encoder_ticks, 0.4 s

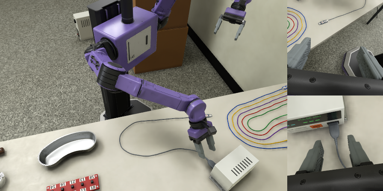R joints 116 30 48 78 -79 -59 -98, 708 -251 873, 55 -15 -82, -26 -97 0, 50. L joints 156 -13 -37 93 112 -128 106, 493 240 1112, 10 -75 -65, -99 -15 2, 94. Torso joints 636. Base. Camera 782 -755 1672, -44 53 -73, 77 64 0
3365,2393,2595,2931,1148,1380,935,50,3828,1905,1625,3109,3323,588,3256,94,636,0,0,2048

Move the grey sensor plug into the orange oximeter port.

3288,2365,2616,2837,1135,1412,891,40,3825,1904,1624,3110,3323,590,3252,94,637,0,0,2048
